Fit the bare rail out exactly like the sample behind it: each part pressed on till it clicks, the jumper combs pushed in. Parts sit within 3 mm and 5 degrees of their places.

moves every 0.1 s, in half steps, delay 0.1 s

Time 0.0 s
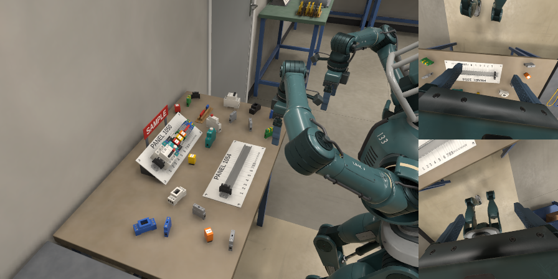C537 R607649510500600499551500586110e662608558 L556652464500600501448500414110e551609390

hold
B504500502
B515499507
B531498515
B545498521
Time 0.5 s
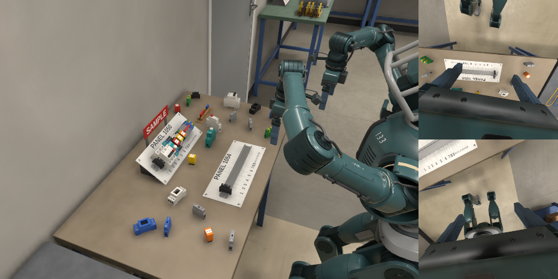C537 R603649511500600500549500587110e659608559 L553651465499600501450500414110e550609390

B555498526
B560498529
B561497529
B556497527
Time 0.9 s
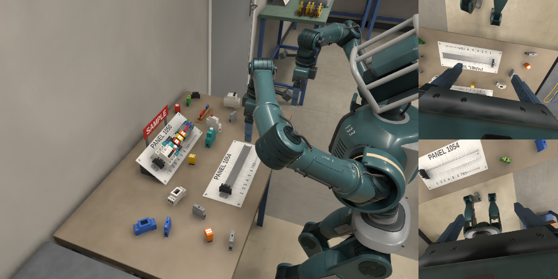C537 R577649519500600500542500591110e632608571 L531652469500600501456500410110e535609394

B548498523
B536499518
B521499511
hold
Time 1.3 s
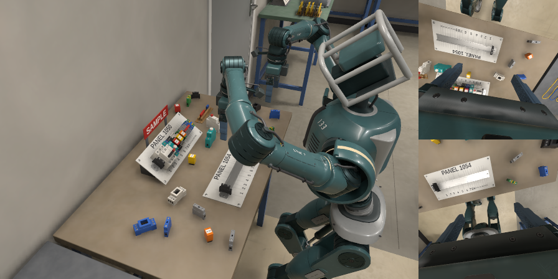C537 R556650524500600499537500593110e606608580 L513652472500600501462501407110e521609397

hold
hold
hold
hold
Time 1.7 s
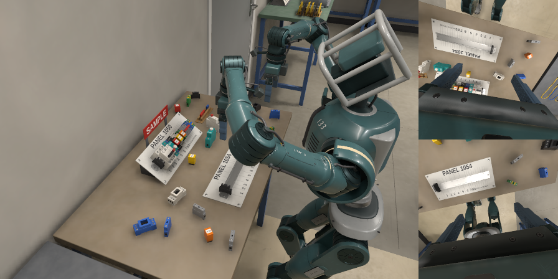C537 R557649524500600500536500593110e603608581 L514652471500600501462500407110e520609397

hold
hold
R495510520500508500469 L484512490500484500462
R487520544500518500500 L464526477500466500500
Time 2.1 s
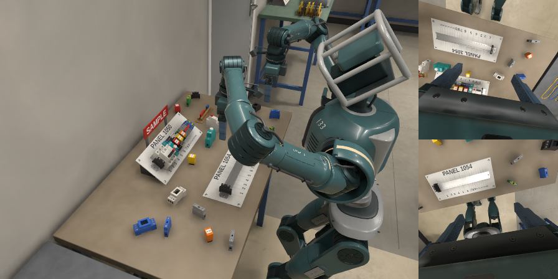C537 R556650524500600500537500593110e603608581 L513652471500600501463500407109e520609397

R478534575500532500500 L441546462500442500500
R472542596500542500500 L424558450500426500500
R469550612500548500500e534540531 L412566442500414500500e499526461
R468552616503548499500e529536525 L411568441500410500500
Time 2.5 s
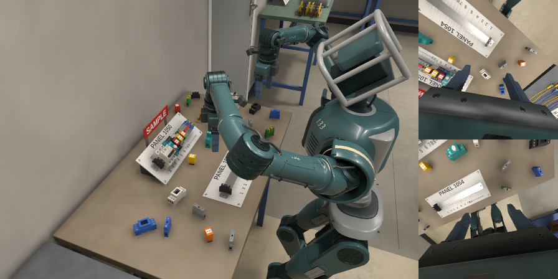C537 R551657541500600499559501581079e608615586 L500662463500600501507501400073e519613391

R468550616503548499500e522534521 L409568440500410500500
R468552616502550501500e516534516 L409568438500410500500
R468552616502550501500e511528512 L409568438497410501500
R468552616502550501500 L409568438497410501500
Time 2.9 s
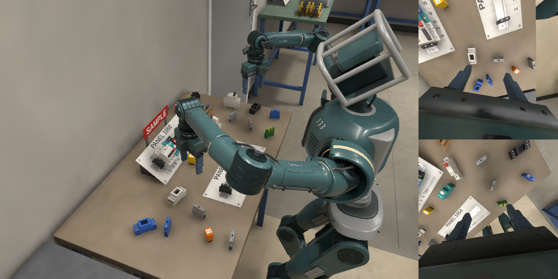C537 R545666562500600499581500559079e613622591 L483675452501600501561500421072e518619385

R466550615502548501500 L409568440499410502500
R465552617502548501500 L409570440499410502500
R466550615504550501500 L409568440499410502500
R466552615504550501500 L410568443499412502500
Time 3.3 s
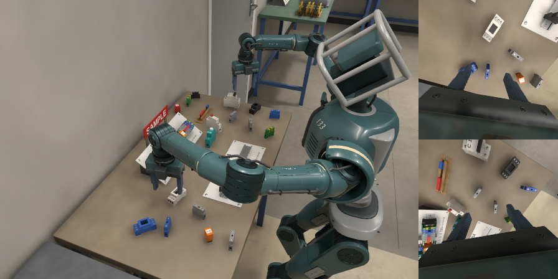C537 R537679589501600499597500523079e611628592 L462691437501600500599499483072e516626385

R466552613502548501500 L419566448499422502500
R467552611502548501500 L432562457499434502500
R469550601503544503500 L456548474499456502500
R472548586503538503500 L477532488499476502500
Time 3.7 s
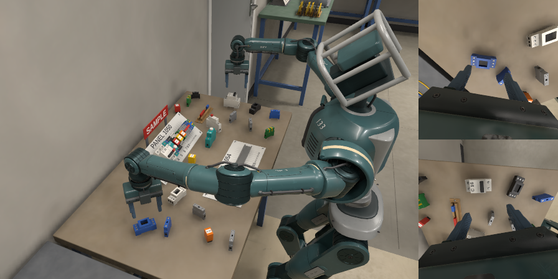C537 R530690613501600499599499487079e602633591 L446704426501600500593500536072e511635390

R479540558502524501500 L491514497
R487528531502512501500 L497506501
R492512510 L499500502
R495502502501502503500
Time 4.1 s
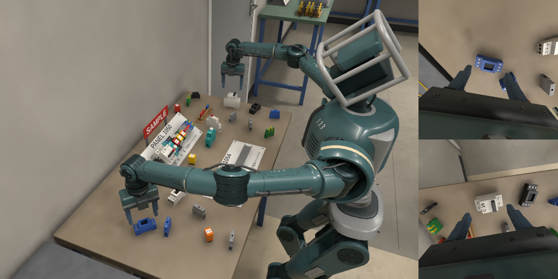C537 R527697624501600500596499472079e592639588 L444708425500600500591500542072e510638393

R498500499
hold
hold
hold
R501520498500500500486
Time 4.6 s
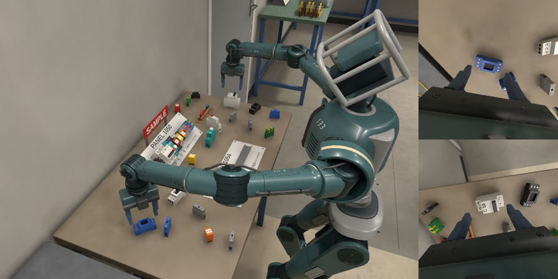C537 R526697624500600500596500471079e592639588 L444708426500600500591500542072e510638393

R504542495e502510505
R504556495e501514504
R503552499
R501540498
